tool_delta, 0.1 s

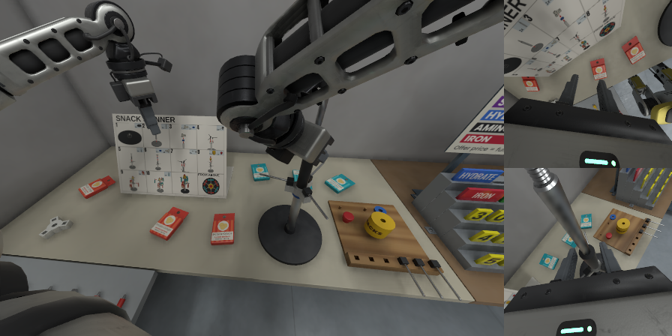R 121 193 284, 61 64 47, 61 0 -79, 42. L -266 205 415, 0 100 0, 64 0 -76, 36. Base. Head 20 40. Camera 507, 0 64 77, 100 0 0

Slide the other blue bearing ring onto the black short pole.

R500500497 L500500500 B500500500
